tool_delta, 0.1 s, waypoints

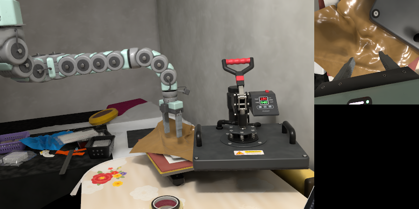R 33 463 1356, 0 100 0, 58 0 -81, 76. Base. Camera 1382, -2 24 97, 100 8 0

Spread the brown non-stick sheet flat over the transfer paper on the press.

R522492487500502493470 B500500500
